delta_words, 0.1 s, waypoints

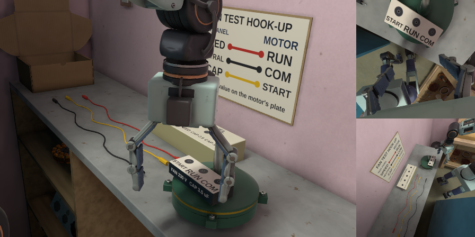R 17 312 470, 1 100 -3, 98 -1 -18, 124. Base. Camera 429, 2 38 93, 100 -5 0

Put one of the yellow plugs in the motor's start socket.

R left 20 up 30 away 10 tipnear 5 ccw 6 tipright 1 close 34 B500500500
